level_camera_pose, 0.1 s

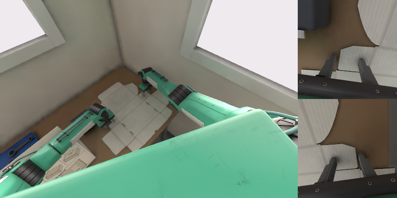R -21 839 607, -5 100 -6, 68 8 73, 50. L -266 839 348, 5 100 5, 68 -7 73, 51. Base. Camera 1654, 0 84 55, 100 0 0
R495710402495600494568508573050 L433710337505600505568493573051 B500500500

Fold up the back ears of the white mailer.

R493710400494600493568509573050 L435710339506600507568491572050
